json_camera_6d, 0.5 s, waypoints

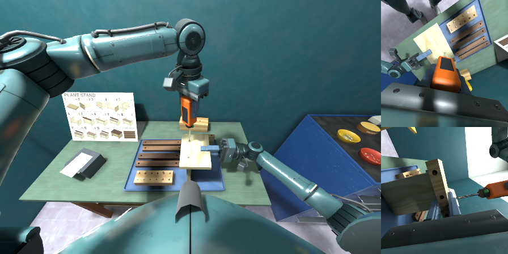R 54 99 532, -100 -1 2, -1 -71 -71, 18. L -4 -55 434, 0 70 71, -72 -50 49, 42. Base. Head 0 45. Camera 644, 0 -71 -71
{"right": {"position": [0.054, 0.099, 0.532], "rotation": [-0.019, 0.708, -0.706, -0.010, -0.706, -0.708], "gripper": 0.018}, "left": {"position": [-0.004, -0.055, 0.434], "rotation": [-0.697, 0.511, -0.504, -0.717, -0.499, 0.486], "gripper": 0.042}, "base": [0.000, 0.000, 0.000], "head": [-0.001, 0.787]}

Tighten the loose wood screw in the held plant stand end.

{"right": {"position": [0.055, 0.101, 0.536], "rotation": [-0.015, 0.707, -0.707, -0.030, -0.707, -0.706], "gripper": 0.000}, "left": {"position": [-0.004, -0.044, 0.448], "rotation": [-0.701, 0.506, -0.503, -0.713, -0.494, 0.497], "gripper": 0.032}, "base": [0.000, 0.000, 0.000], "head": [0.000, 0.787]}
